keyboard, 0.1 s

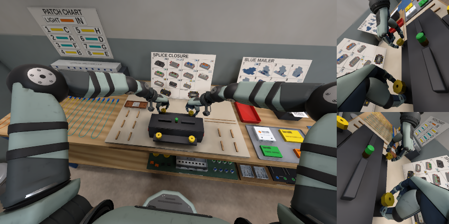R 131 485 419, 0 100 -1, -78 1 63, 20, tips 12 17 104, 12 62 105, 5 37 62, -8 34 55. L -31 481 439, -1 100 0, -85 0 -52, 20, tips 12 -16 105, 13 -62 105, 5 -36 59, -9 -35 51. Base. Head 6 49. Camera 585, 0 75 66, 100 0 0

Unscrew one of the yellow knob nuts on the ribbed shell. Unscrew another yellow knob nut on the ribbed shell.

R> e11 L> e11
